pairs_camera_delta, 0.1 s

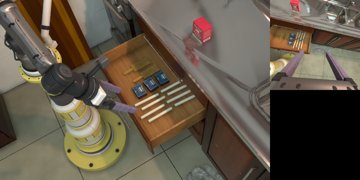R -31 28 811, 60 22 77, 51 63 -59, 80. Camera 1268, -15 -51 -85

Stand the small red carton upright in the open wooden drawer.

position x=+25 y=-30 z=+29 rotation rx=-10.3 ry=-3.1 rz=-15.3
